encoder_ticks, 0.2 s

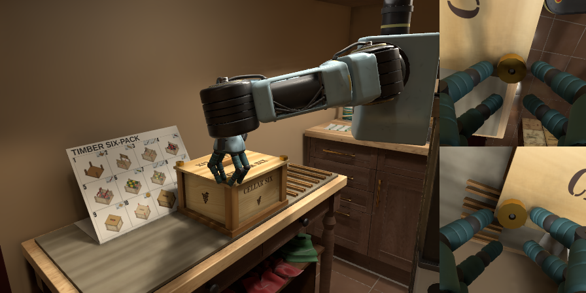R joints 72 26 -72 65 -112 88 120, 601 -169 198, 8 1 -100, -11 99 0, 34, tips 18 -26 131, 19 24 131, -19 19 129, -19 -19 129. L joints 77 46 -89 113 -104 91 -116, 423 163 197, 1 9 -100, -100 7 0, 35, tips 19 25 131, 19 -26 131, -19 -18 129, -19 19 129. Torso joints 861. Base. Camera 16 906 533, 48 -83 -27, -87 -49 -3
2865,2340,1234,2789,777,3047,3412,34,18,-26,131,19,24,131,-19,19,129,-19,-19,129,2929,2569,1037,3334,868,3078,724,35,19,25,131,19,-26,131,-19,-18,129,-19,19,129,861,0,0,2048

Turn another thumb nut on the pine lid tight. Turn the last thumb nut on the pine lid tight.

2872,2338,1224,2784,798,3043,3230,35,19,-26,131,19,26,131,-19,26,131,-19,-25,131,2917,2568,1049,3335,876,3090,900,36,19,26,131,19,-25,131,-19,-26,131,-19,26,131,861,0,0,2048
